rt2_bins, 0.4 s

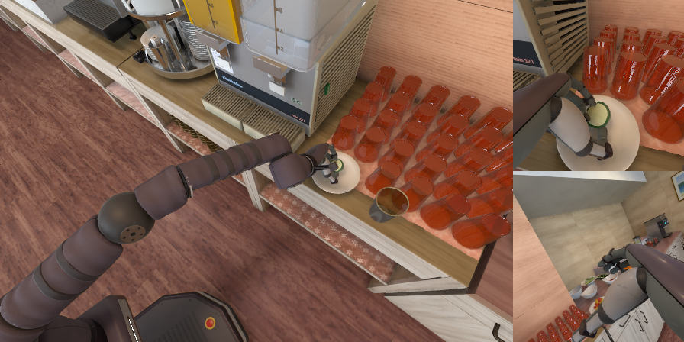R 409 -299 537, 85 44 -28, 52 -77 37, 114, tips 15 -24 137, 21 109 141, 4 109 141, -13 110 136, -28 111 118. L 917 118 34, 43 -42 -80, -69 -72 0, 17, tips 15 -19 121, 15 -66 122, 7 -36 71, -9 -34 62, -22 -33 56. Camera 568 -71 735, 18 44 -88, 81 -58 -12

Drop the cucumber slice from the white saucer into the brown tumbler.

0 128 128 128 128 128 128 0 128 128 128 128 128 128 128 128 128 128 128 128 128 128 128 129 100 177 106 105 134 220 128 128 128 128 128 128 128 128 131 128 129 130 128 128 130
